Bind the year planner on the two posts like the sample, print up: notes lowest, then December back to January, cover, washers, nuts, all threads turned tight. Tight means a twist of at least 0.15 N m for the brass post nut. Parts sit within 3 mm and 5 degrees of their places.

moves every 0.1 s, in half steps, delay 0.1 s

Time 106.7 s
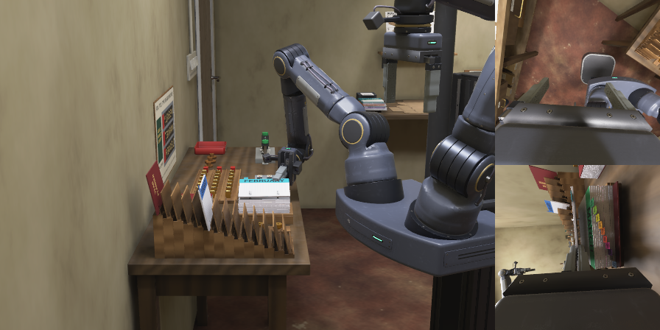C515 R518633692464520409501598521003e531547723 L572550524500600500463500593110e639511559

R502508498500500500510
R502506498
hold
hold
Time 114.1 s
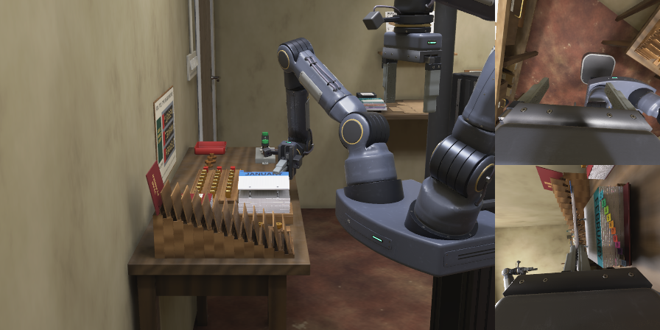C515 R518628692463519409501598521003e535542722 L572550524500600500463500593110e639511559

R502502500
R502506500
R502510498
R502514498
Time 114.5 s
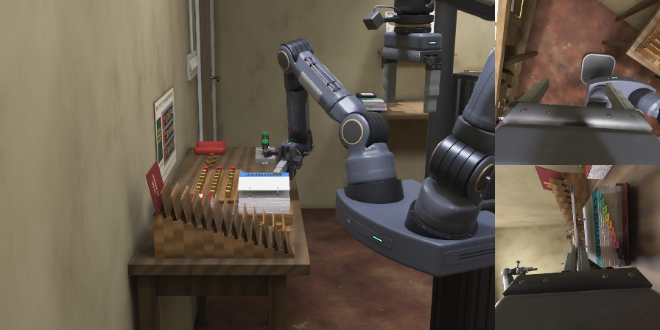C515 R518629692463519409501598521003e534543722 L572550524500600500463500593110e639511559

R502516500
R502520500
R502514500
R502506500
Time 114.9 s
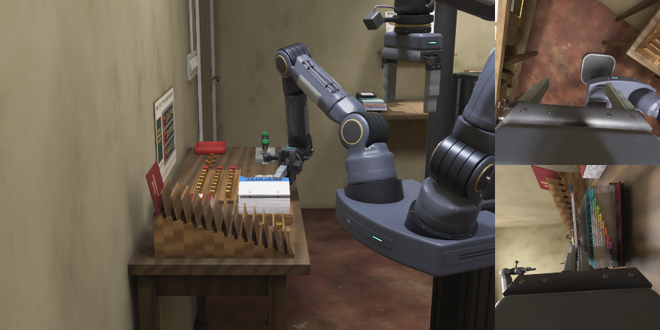C515 R518633692463519409500598520003e533546724 L572550524500600500463500593110e639511559

hold
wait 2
R502500500
R502502500500500500510
hold
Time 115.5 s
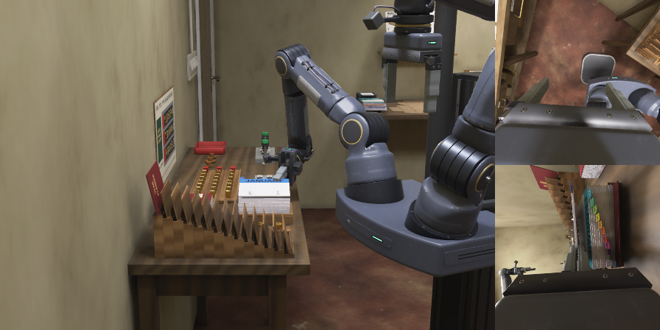C515 R518634692463519409501598521003e532547724 L572550524500600500463500593110e639511559

hold
hold
R500496504
R502492526
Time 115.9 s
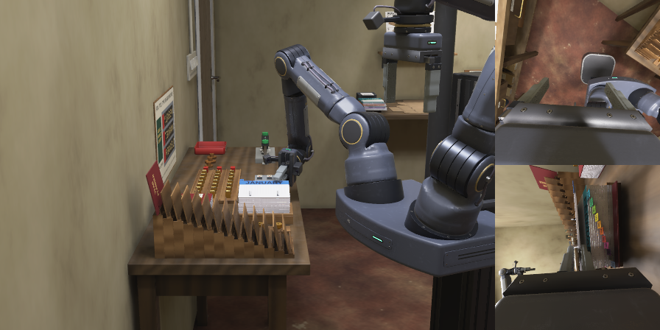C515 R518634692464519409501598521013e532548724 L572550524500600500463500593110e639511559

R502488550
R503486560
R499484554502498502500
R484476525509490507500
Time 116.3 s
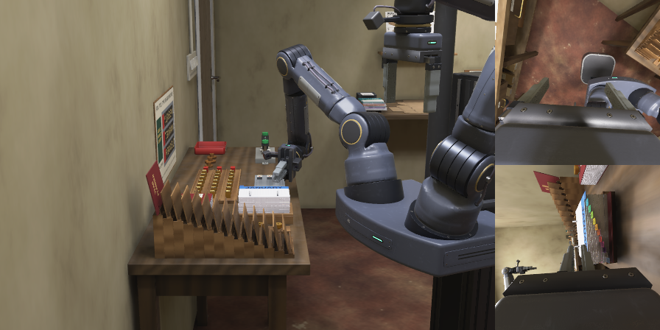C515 R518632701464519409501598521013e534548726 L572550524500600500463500593110e639511559

R465468491515482515500
R448462456522474520500e493448446
R438456437526466526535
R436454427528464528500
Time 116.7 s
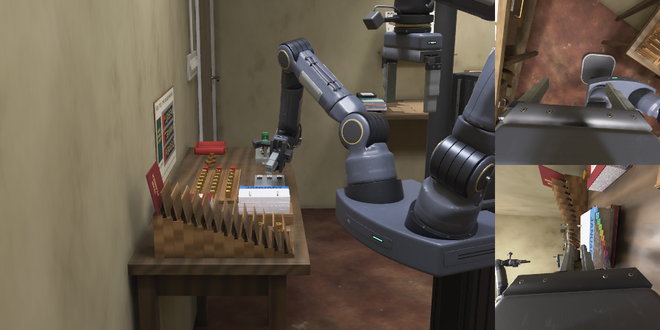C515 R511626700473526407488595530013e534541720 L572550524500600500463500593110e639511559

R436456429528466528500
R434456431528466528500
R432456433528466528500
R434458435526466526500
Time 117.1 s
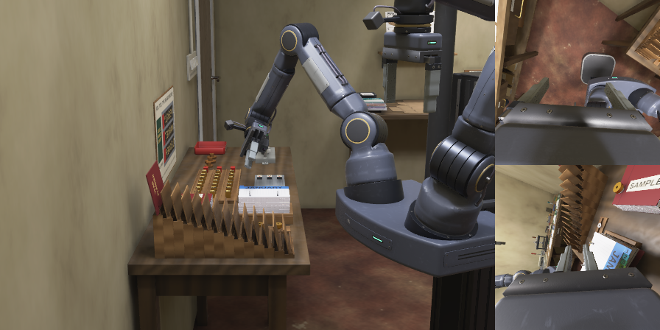C515 R497616685491542410460581542028e537529707 L572550524500600500463500593110e639511559

R432460435526466528500
R430462434528464528500
R432466435528466528500
R430466432528466528500
